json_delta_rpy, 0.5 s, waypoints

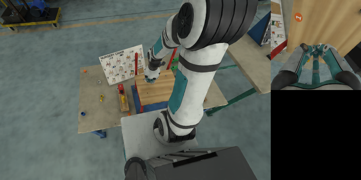R 427 -28 324, 0 0 -100, -87 50 0, 0, tips 0 -9 145, 8 -3 145, 5 7 145, -5 6 146, -8 -2 146. Base. Head -12 62. Camera 5 173 1033, 46 -10 -88, -21 -98 0

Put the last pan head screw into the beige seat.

{"arm": {"position": {"x": -1.4, "y": 0.7, "z": 1.2}, "rotation": {"roll": 0.0, "pitch": 0.2, "yaw": -0.3}, "thumb": {"thumb_x": 0.0, "thumb_y": 4.2, "thumb_z": -2.2}, "index": {"index_x": -6.7, "index_y": 1.7, "index_z": -4.0}, "middle": {"middle_x": -4.8, "middle_y": -5.3, "middle_z": -4.1}, "ring": {"ring_x": 4.0, "ring_y": -5.2, "ring_z": -3.5}, "little": {"little_x": 7.6, "little_y": 2.6, "little_z": -4.6}}, "base": {"forward": -53.3, "left": 31.6, "turn_left": -0.7}, "head": {"pan": 0.1, "tilt": 0.0}}
